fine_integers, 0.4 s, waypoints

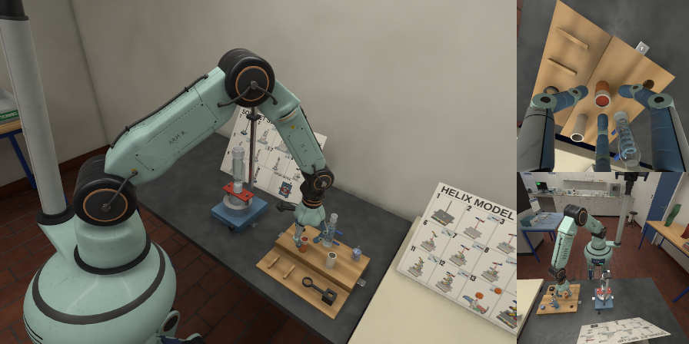R 429 -247 810, 0 0 -100, 100 6 0, 53, tips 0 -33 147, 30 17 147, -30 17 147. Base. Camera -209 -571 1551, 63 52 -58, 67 -74 5
42903,-24737,81035,21528,22869,31,5264,0,-3334,14672,3027,1737,14655,-3012,1727,14683,0,0,0

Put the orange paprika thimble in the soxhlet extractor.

42945,-24779,80376,21513,22844,46,1958,0,-1784,14672,1721,955,14660,-1576,941,14688,-12,17,0
